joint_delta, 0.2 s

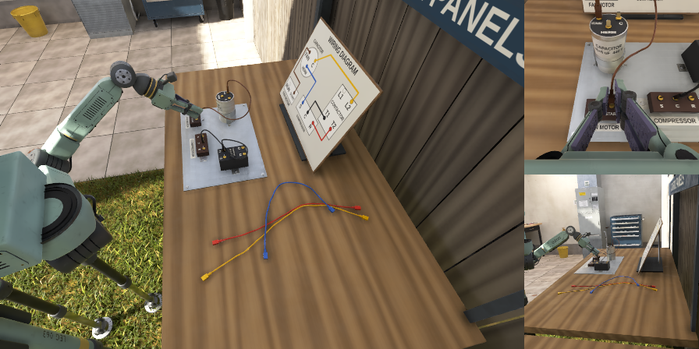R joints -114 75 64 106 79 75 24, 588 408 913, 72 -15 -67, -21 -98 0, 10. Torso joints 572. Base. Camera 494 -393 1522, 25 57 -79, 91 -41 -1

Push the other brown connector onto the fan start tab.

R497494505503504498503491 B500500500
